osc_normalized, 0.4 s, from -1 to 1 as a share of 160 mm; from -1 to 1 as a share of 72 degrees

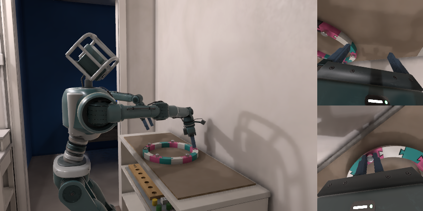R 640 -20 56, 21 -9 -97, -38 -92 0, 19. L 458 286 123, 35 -23 -91, 54 84 0, 110. Base. Camera -95 -1328 512, 35 92 -14, 93 -36 0

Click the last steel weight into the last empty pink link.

[0.000, 0.000, -0.009, 0.000, 0.000, 0.000, 0.34, 0.000, 0.000, 0.000, 0.000, 0.000, 0.000, -1.00, 0.000, 0.000, 0.000]
